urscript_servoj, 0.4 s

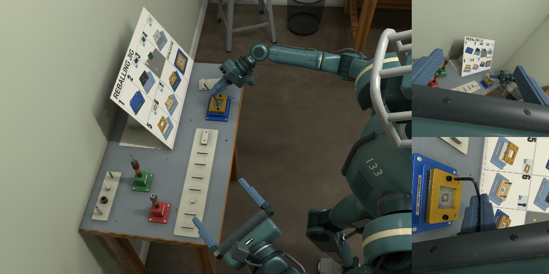R joints 11 49 -2 82 92 -50 35, 556 -403 86, 72 47 -51, 41 31 86, 3. L joints 35 29 16 134 -101 80 16, 425 190 446, 66 -75 -7, -70 -65 30, 110. Torso joints 406. Base. Camera 325 569 1240, 16 -55 -82, -98 -16 -9
servoj([0.1917, 0.8559, -0.0397, 1.4333, 1.6051, -0.8719, 0.6159]) # right
rq_move(248) # right
servoj([0.6023, 0.5123, 0.2749, 2.3340, -1.7567, 1.3950, 0.2836]) # left
rq_move(0) # left
set_torso([0.406])
set_base([0.000, 0.000, 0.0000])

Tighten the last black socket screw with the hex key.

servoj([0.2606, 0.8349, -0.0481, 1.3414, 1.6859, -0.9775, 0.4519]) # right
rq_move(255) # right
